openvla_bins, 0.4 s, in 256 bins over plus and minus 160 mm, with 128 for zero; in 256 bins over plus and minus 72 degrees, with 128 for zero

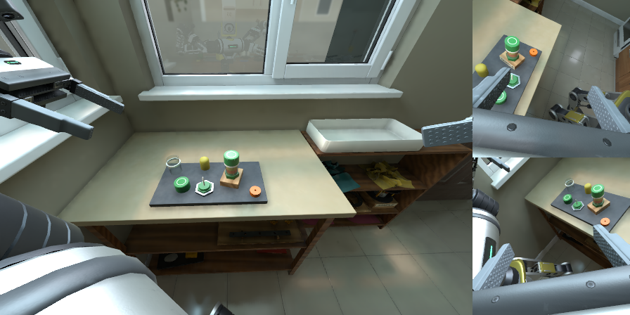R 170 -1 114, -74 14 65, 58 -35 73, 110. L -231 -71 271, 81 38 45, 20 54 -82, 107. Camera 469, 0 -78 -63

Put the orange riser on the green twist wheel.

129 128 128 128 128 128 255 167 143 159 118 108 126 116
